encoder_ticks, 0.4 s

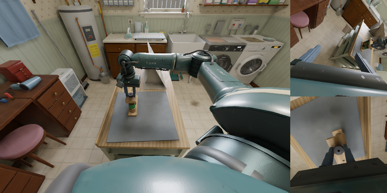R joints 82 42 -85 91 -96 89 -94, 504 -205 174, 1 0 -100, 60 80 0, 31. L joints -15 55 58 123 -83 92 9, 354 414 347, 65 -41 -64, -23 -91 35, 110. Torso joints 483. Base. Head -32 44. Camera 98 -44 575, 61 -38 -70, -54 -84 0
2980,2522,1080,3087,954,3065,979,31,1881,2672,2709,3452,1099,3100,2148,110,483,0,0,2048,1679,2551

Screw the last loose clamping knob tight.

2974,2521,1091,3084,947,3071,1567,26,1882,2675,2709,3452,1100,3100,2151,110,482,0,0,2048,1680,2551
